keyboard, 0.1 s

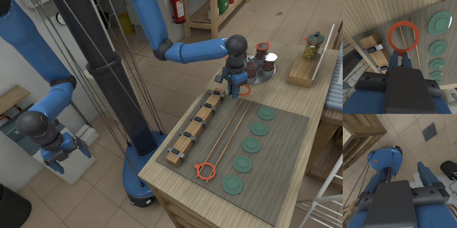R -470 584 365, 0 100 0, -86 0 -52, 94. L 154 615 641, 0 100 -1, 46 -1 -89, 15. Base. Camera 719, -14 73 67, 98 19 0

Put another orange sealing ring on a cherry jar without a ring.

L> d10 r4 w13 q4 x15
